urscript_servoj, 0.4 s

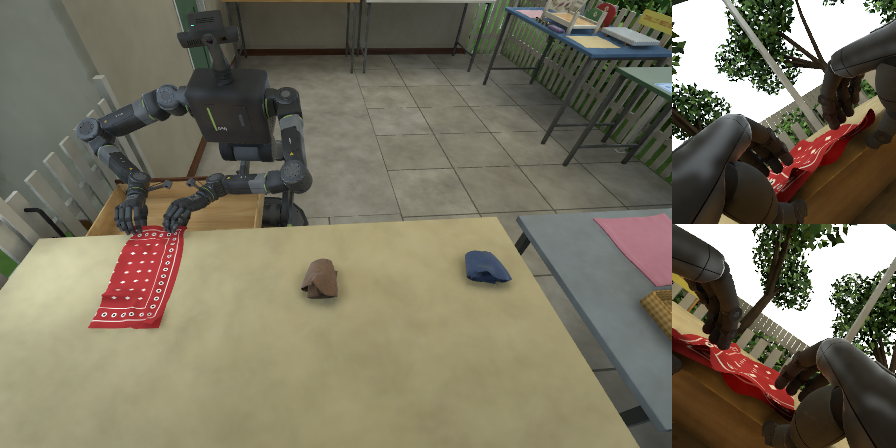R joints 56 68 -73 120 -50 -36 116, 566 -215 130, 76 27 -59, 55 19 81, 35, tips 16 20 124, 21 70 125, 4 71 125, -13 70 122, -27 72 109. L joints 81 14 -103 106 -29 -74 101, 552 -112 130, 75 -32 -58, -54 23 -81, 36, tips 15 -17 125, 21 -69 126, 4 -68 126, -12 -71 122, -28 -90 109. Torso joints 152. Base. Camera 1242 434 902, -69 -1 -72, -3 100 2
servoj([0.9727, 1.1862, -1.2680, 2.0865, -0.8712, -0.6337, 2.0258]) # right
rq_move(162) # right
set_thumb([0.016, 0.020, 0.124]) # right
set_index([0.021, 0.070, 0.125]) # right
set_middle([0.004, 0.071, 0.125]) # right
set_ring([-0.013, 0.070, 0.122]) # right
set_little([-0.027, 0.072, 0.109]) # right
servoj([1.4220, 0.2491, -1.7926, 1.8535, -0.5096, -1.2914, 1.7695]) # left
rq_move(158) # left
set_thumb([0.015, -0.017, 0.125]) # left
set_index([0.021, -0.069, 0.126]) # left
set_middle([0.004, -0.068, 0.126]) # left
set_ring([-0.012, -0.071, 0.122]) # left
set_little([-0.028, -0.090, 0.109]) # left
set_torso([0.152])
set_base([0.000, 0.000, 0.0000])

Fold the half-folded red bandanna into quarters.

servoj([0.9851, 1.2082, -1.2694, 2.1140, -0.8253, -0.6303, 1.9968]) # right
rq_move(199) # right
set_thumb([0.015, 0.028, 0.125]) # right
set_index([0.021, 0.061, 0.125]) # right
set_middle([0.004, 0.064, 0.125]) # right
set_ring([-0.013, 0.060, 0.122]) # right
set_little([-0.027, 0.064, 0.109]) # right
servoj([1.4290, 0.2577, -1.7832, 1.8862, -0.4827, -1.3049, 1.7455]) # left
rq_move(202) # left
set_thumb([0.015, -0.025, 0.125]) # left
set_index([0.021, -0.060, 0.126]) # left
set_middle([0.004, -0.059, 0.126]) # left
set_ring([-0.012, -0.063, 0.122]) # left
set_little([-0.028, -0.091, 0.109]) # left
set_base([0.000, 0.000, 0.0002])
